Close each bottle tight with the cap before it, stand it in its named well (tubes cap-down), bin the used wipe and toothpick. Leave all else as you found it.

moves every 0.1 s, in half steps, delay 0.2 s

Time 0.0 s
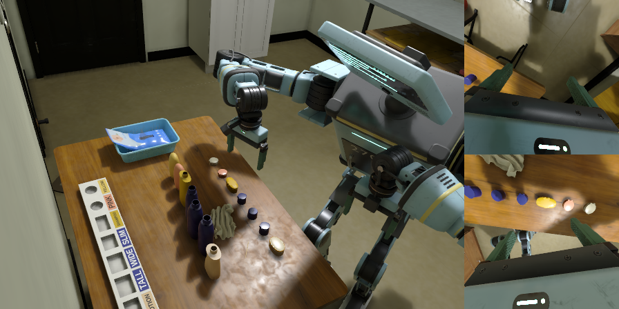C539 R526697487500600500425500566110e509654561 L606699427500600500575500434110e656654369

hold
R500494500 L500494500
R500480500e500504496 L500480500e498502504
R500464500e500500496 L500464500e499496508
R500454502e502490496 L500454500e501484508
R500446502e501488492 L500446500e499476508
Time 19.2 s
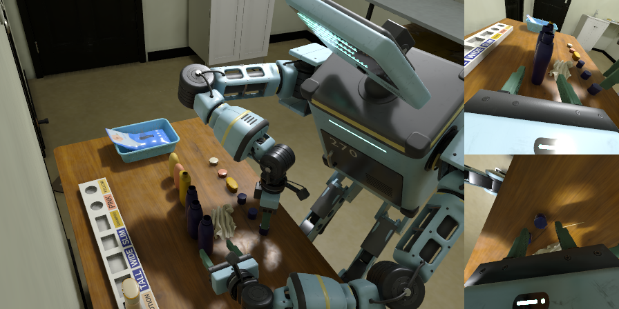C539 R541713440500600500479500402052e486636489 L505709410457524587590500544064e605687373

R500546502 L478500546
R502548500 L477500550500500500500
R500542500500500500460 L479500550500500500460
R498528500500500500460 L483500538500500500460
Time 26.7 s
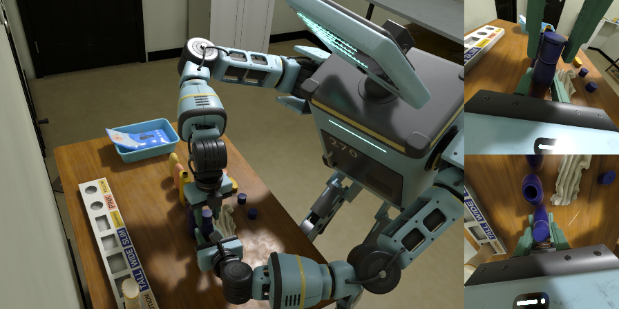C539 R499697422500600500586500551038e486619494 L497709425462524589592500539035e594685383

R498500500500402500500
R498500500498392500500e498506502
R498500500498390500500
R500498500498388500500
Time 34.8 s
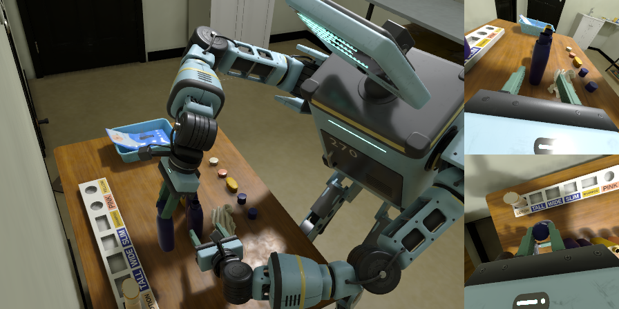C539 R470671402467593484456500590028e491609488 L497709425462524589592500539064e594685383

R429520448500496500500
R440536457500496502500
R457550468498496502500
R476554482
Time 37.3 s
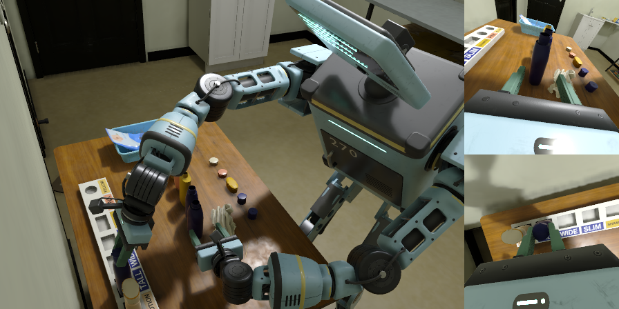C539 R449694387465592483454500589028e497631467 L497709425462524589592500539064e594685383

hold
hold
R509492505502496500500
R524476516504488502500
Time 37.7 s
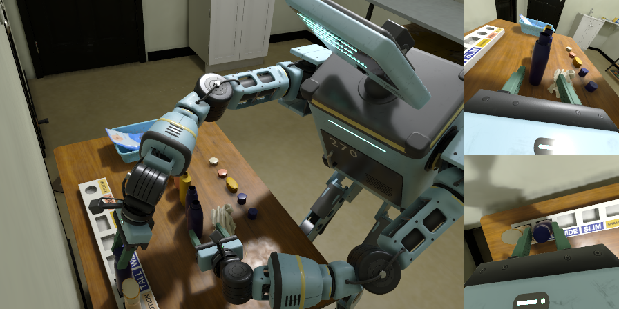C539 R449694387465592483454500589041e497631467 L497709425462524589592500539064e594685383

R543462532510474501500
R567456552518456502500
R583466567524440502513e475444575
R587482572526432502500e478458570
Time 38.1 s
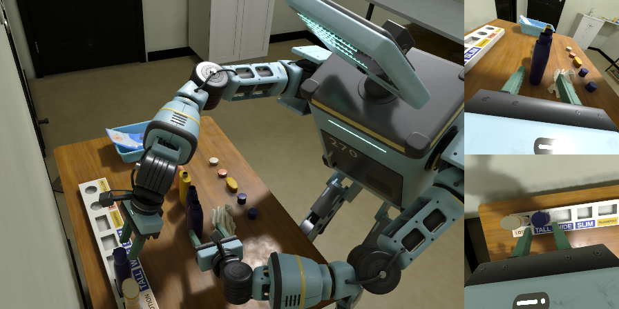C539 R456689392467593483442494581041e494626473 L497709425462524589592500539064e594685383

R587496574528428499500e484468564
R587500574526424498500e486478560
R587500574526424498500e489482555
R589500574524424498500e491488551
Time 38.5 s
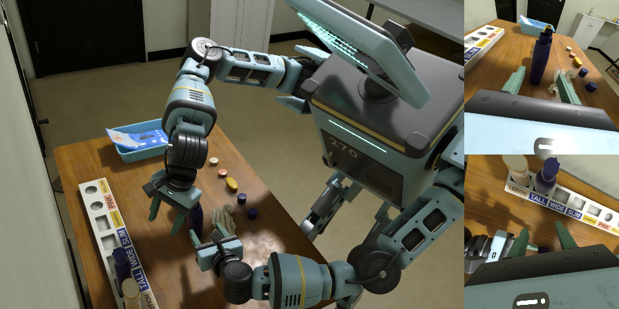C539 R475686408474596487411481541054e489616488 L497709425462524589592500539064e594685383

R589500574522424496500e493490549
R589500574520422494500e494490547
R587500574520422494500e496494541
R587502574518424494500e497496536
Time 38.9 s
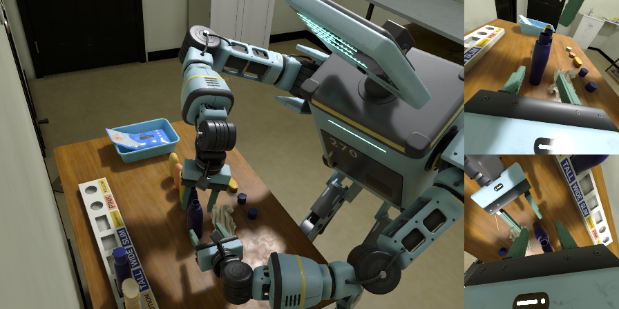C539 R494686423482598490403481484054e487613500 L497709425462524589592500539064e594685383

R589510574516422495500e497498532
R589522574515422493500e496506522
R585544572513424491500e493522513
R581572569511426491500e488538503
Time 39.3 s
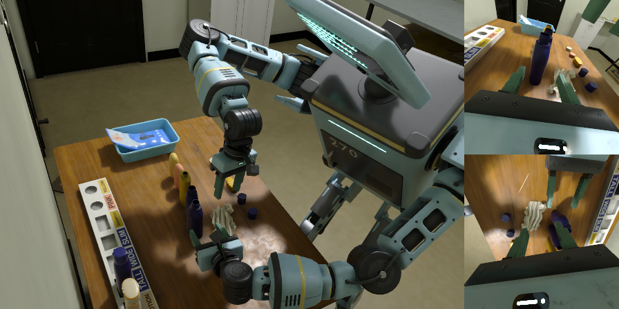C539 R516688441491600495433491427054e486612509 L497709425462524589592500539064e594685383

R570590560507436491500e491548487
R554596545505452493500
R535580527504470496500
R517556512502486498500
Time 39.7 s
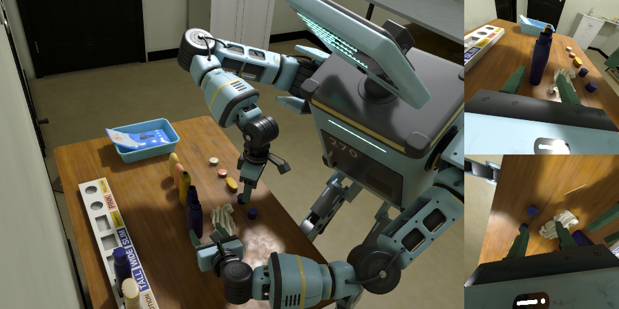C539 R530703453498600499470498405054e484619509 L497709425462524589592500539064e594685383

R504530504
hold
R500502500
hold
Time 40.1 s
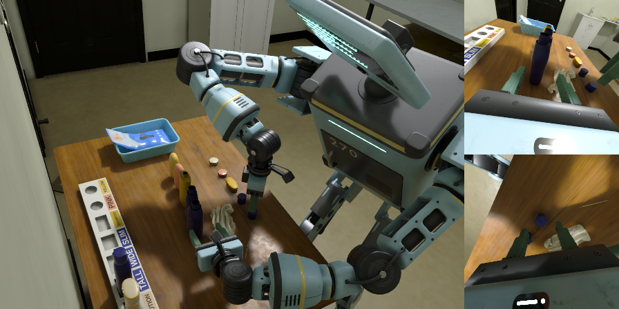C539 R533713456500600500479500402054e483627505 L497709425462524589592500539064e594685383

hold
R502508502 L493504507500490500500
R502518502 L485506515500482500500
R502534502 L481504530500486500500
R500546500 L474500543500492500500
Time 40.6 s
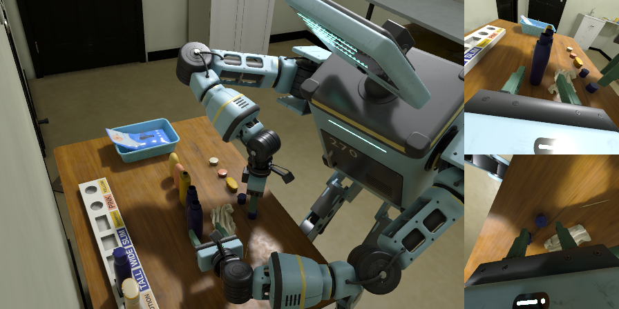C539 R533714456500600500479500402054e483628505 L497709426459524588591500542064e595686382

R500550500 L471502551e476492526
R500542500500500500460 L472502549500500500460
R500524498500500500460 L479498534500500500460
R500512500500500500460 L488500521500500500460
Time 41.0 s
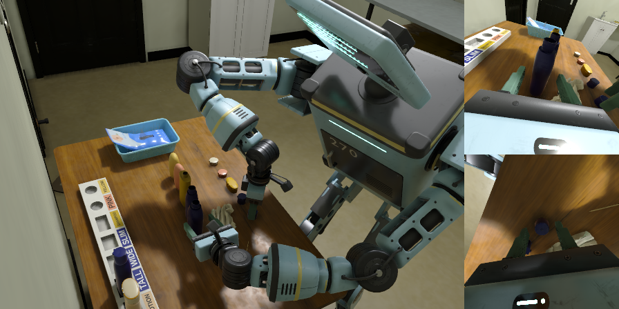C539 R534723456500600500479500402054e483634503 L492710434453524585588500548064e594687386

R500504500500500500463 L495500509500500500460
L500500502500500500463
hold
hold
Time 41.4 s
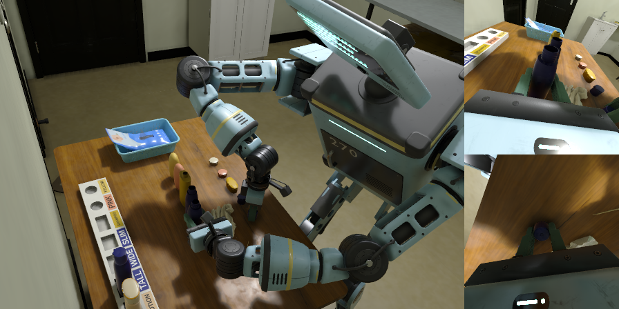C539 R534726456500600500479500402029e483636502 L489710439453524585588500548036e591686390

R500498500
R500490500e500484498
R496466500500498500500
R492442497500494500500
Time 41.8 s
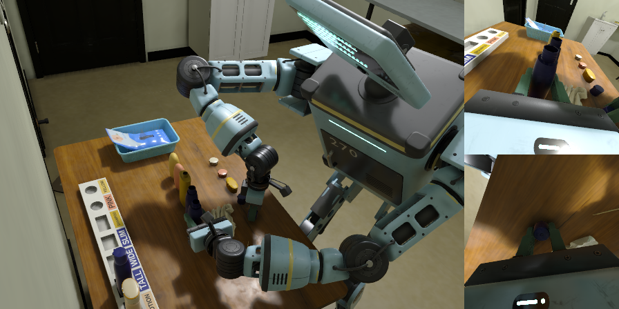C539 R534725456500600500479500402029e483635502 L489710439453524585588500548036e591686390

R475422488500484500500
R456412480500472500500
R437406472500460498500
R427410467502452498500e508452539
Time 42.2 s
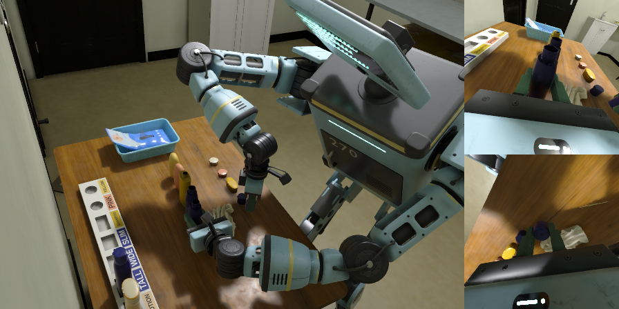C539 R530712454500600500488500401029e483628505 L489710439453524585588500548036e591686390

R420416461502448500500e508458525
R418424460500446500500e507472515
R420450461500446500500e503490506
R418472463500446500500e499502494
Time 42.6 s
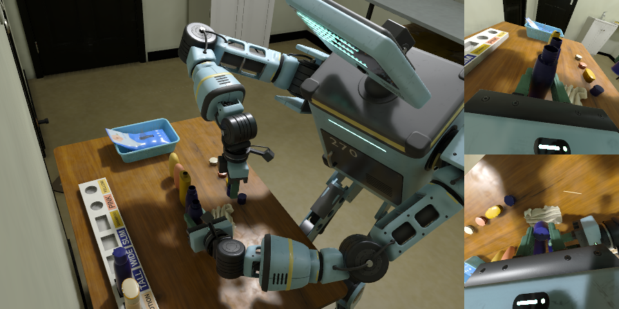C539 R511691445500600500528500404029e485616515 L489710439453524585588500548036e591686390

R424490465500450500500e497510488
R433498466498454500500e498508482
R452502476498466500500
R471500487500480500500
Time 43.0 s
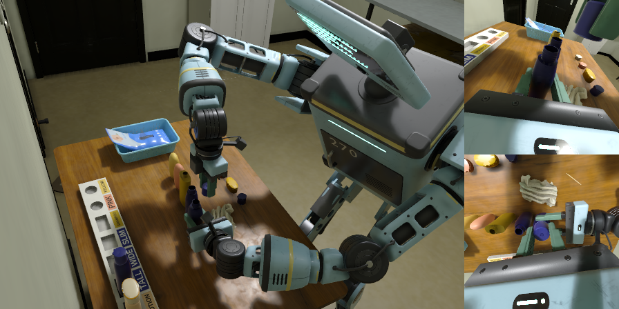C539 R494688438501600500561500421029e485617512 L489710439453524585588500548036e591686390

R485500493500490502500
hold
hold
hold
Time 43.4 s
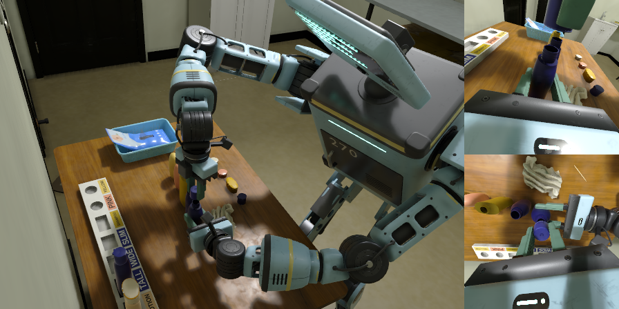C539 R490688436500600500568500427029e484617511 L489710439453524585588500548036e591686390

R500506504
R503514506
R502522504
R500528500
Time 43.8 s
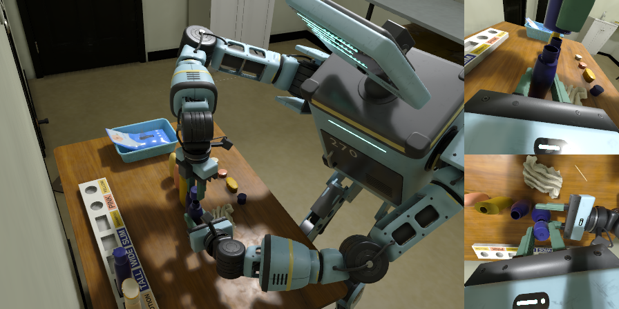C539 R490689436500600500568500427029e484618511 L489710439453524585588500548036e591686390

R500530500
R500526500
R500522500
R500518498500504500500
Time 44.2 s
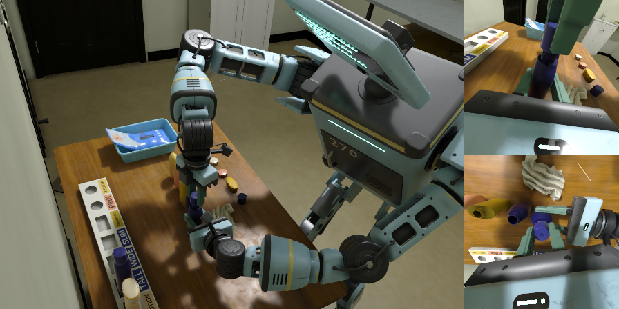C539 R490695437500600500568500427029e484621511 L489710439453524585588500548036e591686390

R500510500500526500500
R500506500500554500500e502494496
R500506500500582500500
R500506500500602500500e502494496
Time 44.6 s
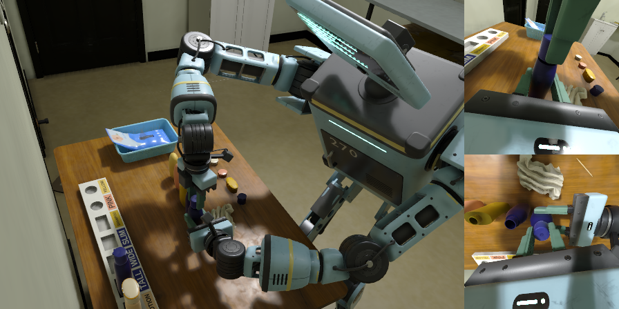C539 R490697436500600500558500418029e483622510 L489710439453524585588500548036e591686390

R500506500500612500500
R500506500500612500500e502494496
R500506498500614500500
R498506498500614500500e503490492
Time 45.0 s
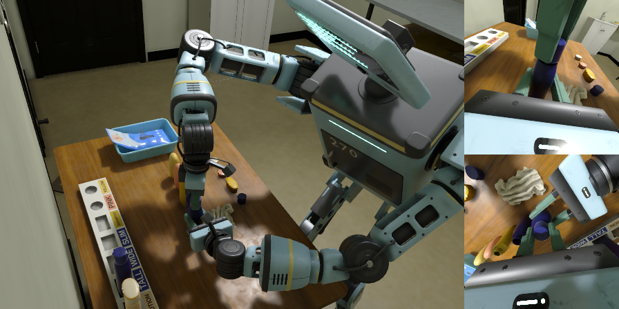C539 R491697436500600500488500401029e484620510 L489710439453524585588500548036e591686390

R498506500502614500500
R498506500500614500500e503488494
R498506500500614500500
R498506500502614500500
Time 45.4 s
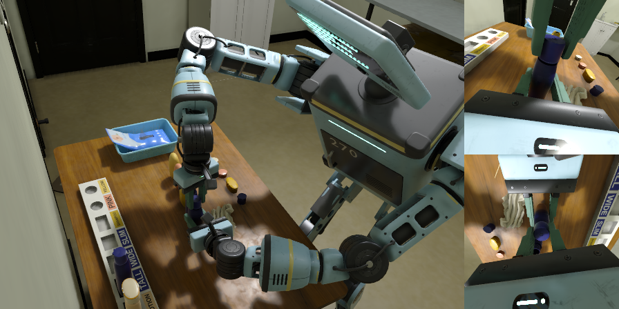C539 R490697436500600500418500443029e484618509 L489710439453524585588500548036e591686390

R498506500502614500500e503490494
R500506500502614500500
R500506500502614500500e503488494
R500506500500614500500
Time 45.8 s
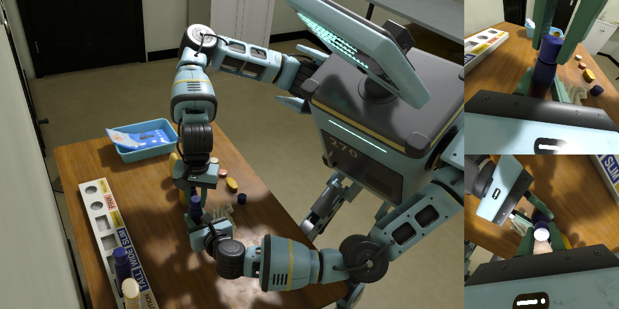C539 R490697436500600500403500523029e485616508 L489710439453524585588499548036e591686390

R500506500500614498500e504490496
R500506500502614498500
R500506500502614498500e498506500
R500506500500610500500
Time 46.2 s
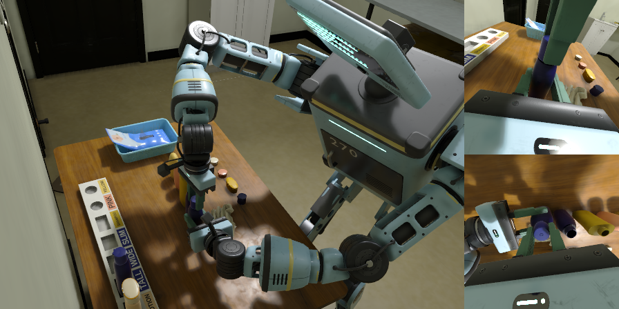C539 R490697436500600500452500587029e486613508 L489710439453524585588500548036e591686390

R500504502500610500500 L498500500
R500504500500612500500e504490496
R500504500500612498500
R502504500500610498500
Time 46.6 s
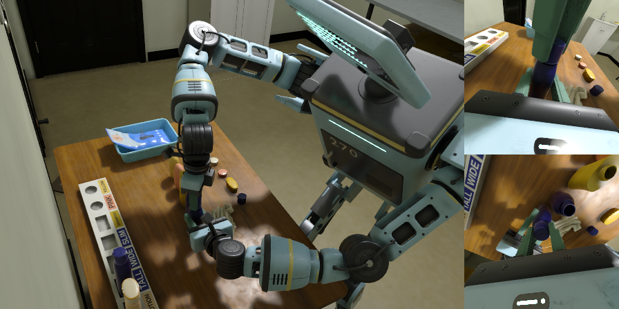C539 R490697437499600500531500595029e486613508 L489710439453524585588500548036e591686390

R502504500500594500500
R502504500500568500500e494516505
R500504500500538498500
R500504502500514498500
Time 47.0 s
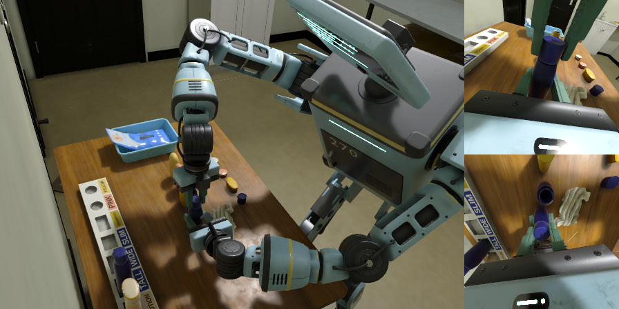C539 R490697437499600500587501550029e486611507 L489710439453524585588500548036e591686390

hold
hold
R500504500502500498510
hold
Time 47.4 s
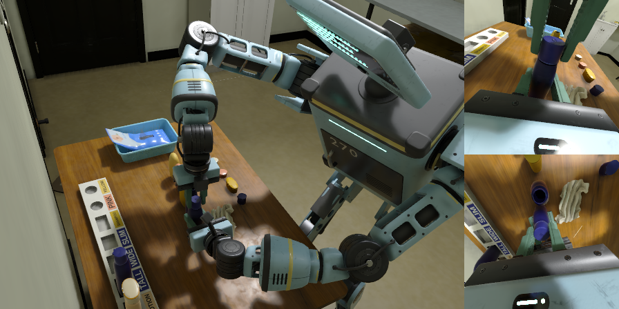C539 R490697437500600499591501541029e486614508 L489710439453524585588500548036e591686390

hold
hold
R500500500500498500500
R500500500500480500500
R500500500498454500500
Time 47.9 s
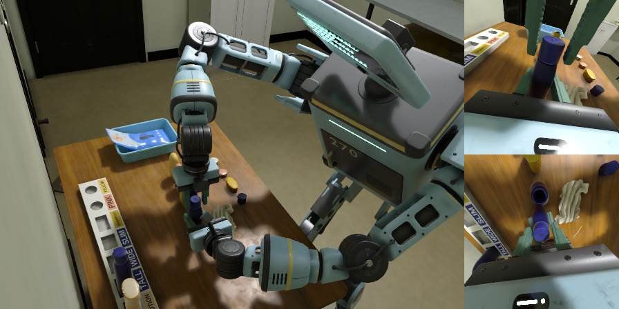C539 R490698437500600500591499541039e486614507 L489710439453524585588500548036e591686390

R500498500498424500500
R500500500500400500500e496512504
R500500500500386500500
R498500500500386500500e498508500
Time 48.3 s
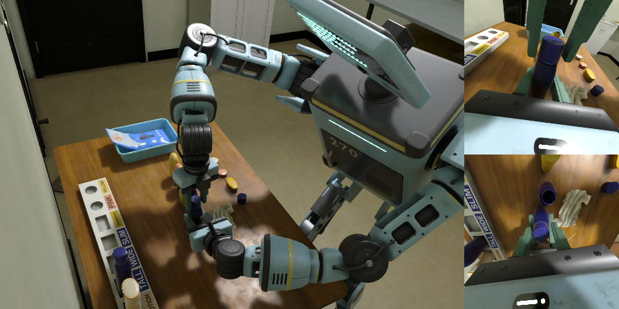C539 R490698437500600500574500568039e485616508 L489710439453524585588500548036e591686390

R498500500498386500500
R500500500498384500500e498508502
R500500500500384500500
R500498498500384500500e498508500
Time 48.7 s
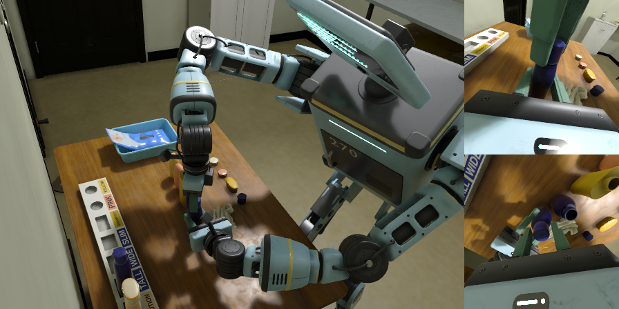C539 R490698436500600500499500600039e484618509 L489710439453524585588500548036e591686390

R500500500500384500500
R500502500500384500500e498506502
R500500500500386500500
R500500500498384500500e498508504
